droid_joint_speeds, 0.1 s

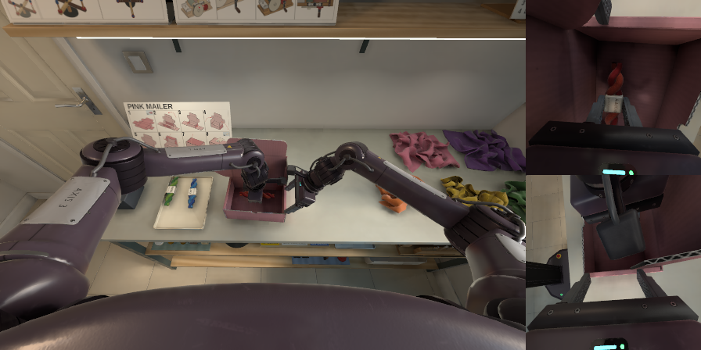R joints 45 44 -61 96 -68 -11 40, 458 -94 940, 4 46 -89, 100 -8 0, 84. L joints 73 15 -103 79 -63 -24 57, 504 21 896, 22 -1 -98, -97 8 -22, 31. Torso joints 861. Base. Head 0 54. Camera 125 -1 1561, 58 0 -81, 0 -100 0

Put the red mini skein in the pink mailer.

[0.00, 0.00, 0.00, 0.00, 0.00, 0.00, 0.00, 0.24, -0.08, -0.05, -0.04, -0.14, 0.08, 0.00, -0.08, 0.74, 0.000, 0.000, 0.000, 0.00, 0.00, 0.00]
